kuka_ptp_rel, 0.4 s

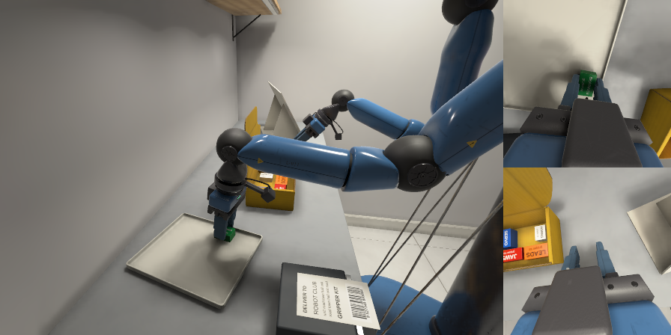R joints 13 -12 124 9 -72 -13, 492 -278 98, 67 0 -74, 0 -100 0, 34. L joints -4 31 66 2 -87 -9, 653 172 29, 17 -4 -98, -22 -98 0, 31. Torso joints 676. Base. Camera 502 624 423, 16 -89 -44, -98 -18 0

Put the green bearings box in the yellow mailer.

L: PTP_REL {A1 -0.01, A2 -0.10, A3 1.58, A4 -0.02, A5 -1.47, A6 0.06}
L: GRIP(0.0)
